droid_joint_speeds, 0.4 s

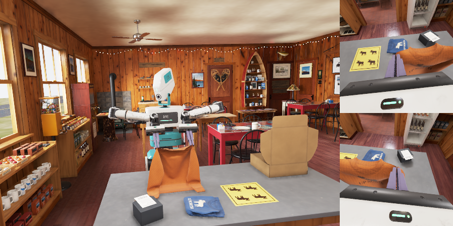R joints 109 34 -103 114 -129 75 92, 591 -111 267, 79 0 -61, -3 -100 -4, 4. L joints 110 34 -104 114 -128 74 91, 591 115 268, 78 0 -62, 3 -100 4, 4. Torso joints 357. Base. Camera 1981 -195 672, -98 12 -13, 13 99 -4

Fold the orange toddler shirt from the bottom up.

[0.00, 0.00, 0.00, -0.01, 0.00, -0.01, 0.00, 1.00, 0.00, 0.00, 0.00, -0.01, 0.00, 0.00, -0.01, 1.00, 0.000, -0.002, 0.000, 0.000]
